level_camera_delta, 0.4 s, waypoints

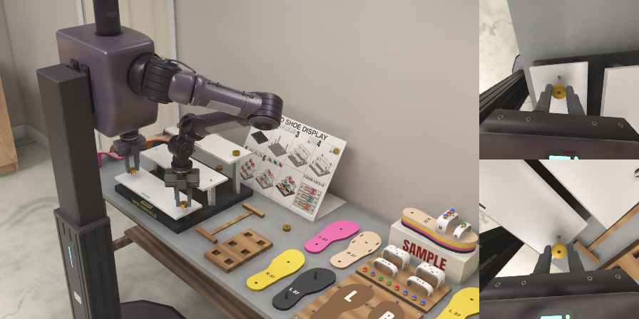R -181 1008 1559, 0 100 0, 100 0 1, 27. L -391 1009 1793, 0 100 0, 84 0 55, 25. Base. Camera 1106, 0 48 88, 100 -1 0

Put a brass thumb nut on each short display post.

R501501501500500500473 L500500500500500500475 B500500500
